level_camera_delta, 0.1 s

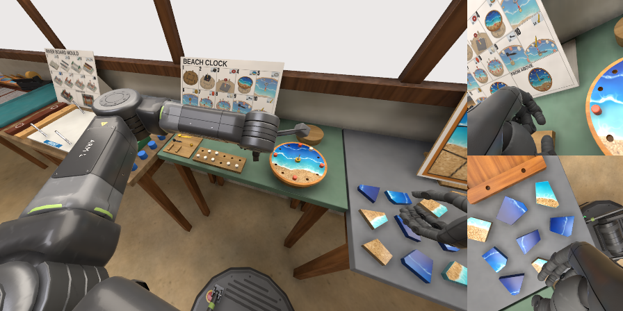R 383 354 146, -6 61 79, 4 79 -61, 20, tips 15 30 125, 21 65 125, 4 65 125, -13 65 121, -27 67 109. L 41 398 353, 0 100 5, 10 5 -99, 7, tips 17 -31 107, 18 -63 108, 7 -44 74, -10 -40 66, -21 -39 60. Base. Camera 1253, -5 75 66, 100 7 0

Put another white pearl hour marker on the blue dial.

R500500500500500500501t500500500i500500500m500500500r500500500l500500500 L454517493499503500499t500500500i500500500m500500500r500500500l500500499 B500500500
